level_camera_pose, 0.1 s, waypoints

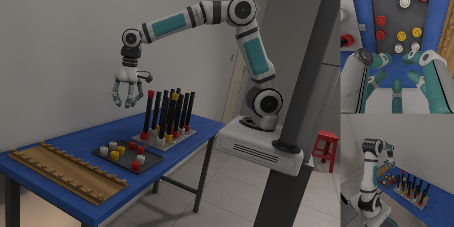R -141 254 981, 1 100 1, -99 1 -15, 39, tips 0 -28 146, 26 -8 147, 16 22 147, -16 22 147, -26 -8 147. Base. Camera 475, 4 26 96, 99 -17 0
R465563495501600501401501485039t500500500i500500500m500500500r500500500l500500500 B500500500

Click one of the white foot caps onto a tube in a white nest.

R454582485500600500401500486038t500502500m499499499r501500500
